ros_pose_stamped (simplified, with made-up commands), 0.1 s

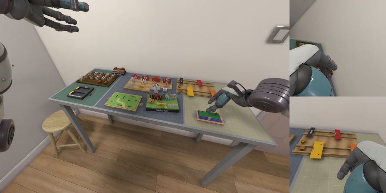R 717 -280 63, 17 39 -90, 92 -38 1, 31, tips 21 23 153, 21 94 155, 9 54 92. L 657 299 446, 76 -62 -21, -54 -77 33, 119, tips 21 14 152, 30 -130 154, 6 -130 154. Base. Camera 250 12 454, 78 11 -62, 14 -99 0
right_pose: {position: {x: 0.7171, y: -0.2800, z: 0.0630}, orientation: {x: -0.810, y: -0.544, z: -0.184, w: 0.117}}
right_gripper: {position: 0.0309}
right_thumb: {thumb_x: 0.0212, thumb_y: 0.0226, thumb_z: 0.1531}
right_index: {index_x: 0.0215, index_y: 0.0940, index_z: 0.1550}
right_middle: {middle_x: 0.0088, middle_y: 0.0538, middle_z: 0.0923}
left_pose: {position: {x: 0.6570, y: 0.2993, z: 0.4462}, orientation: {x: 0.766, y: -0.130, z: 0.548, w: 0.309}}
left_gripper: {position: 0.1190}
left_thumb: {thumb_x: 0.0214, thumb_y: 0.0135, thumb_z: 0.1519}
left_index: {index_x: 0.0299, index_y: -0.1296, index_z: 0.1536}
left_middle: {middle_x: 0.0058, middle_y: -0.1301, middle_z: 0.1545}
base: {forward: 0.0000, left: 0.0000, turn_left: 0.000}

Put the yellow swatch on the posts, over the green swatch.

right_pose: {position: {x: 0.7451, y: -0.2708, z: 0.0661}, orientation: {x: -0.852, y: -0.475, z: -0.193, w: 0.101}}
right_gripper: {position: 0.0307}
right_thumb: {thumb_x: 0.0214, thumb_y: 0.0230, thumb_z: 0.1531}
right_index: {index_x: 0.0210, index_y: 0.0944, index_z: 0.1550}
right_middle: {middle_x: 0.0088, middle_y: 0.0539, middle_z: 0.0925}
left_pose: {position: {x: 0.6571, y: 0.2995, z: 0.4462}, orientation: {x: 0.766, y: -0.131, z: 0.548, w: 0.310}}
base: {forward: 0.0000, left: -0.0002, turn_left: 0.000}
